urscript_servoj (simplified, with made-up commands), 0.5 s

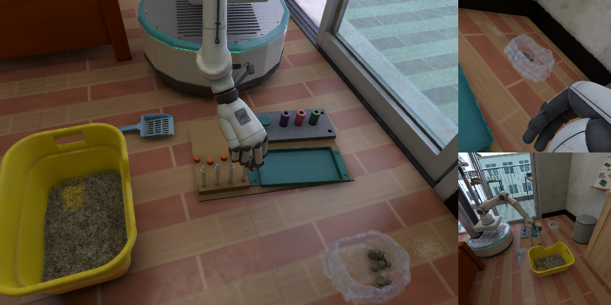R joints 7 60 89 -83 -24 65, 731 19 163, 0 0 -100, 87 49 0, 27, tips 21 42 176, 33 91 178, 9 91 178, -14 57 94, -30 56 85. Torso joints 24. Base. Camera 1289 -137 895, -61 11 -78, 14 99 4
servoj([0.1150, 1.0451, 1.5585, -1.4438, -0.4194, 1.1286])
rq_move(204)
set_thumb([0.021, 0.042, 0.176])
set_index([0.033, 0.091, 0.178])
set_middle([0.009, 0.091, 0.178])
set_ring([-0.014, 0.057, 0.094])
set_little([-0.030, 0.056, 0.085])
set_torso([0.024])
set_base([0.000, 0.000, 0.0000])

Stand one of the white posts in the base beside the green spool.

servoj([0.1203, 1.1678, 1.4707, -1.3554, -0.4253, 1.0336])
set_base([0.000, 0.000, 0.0003])
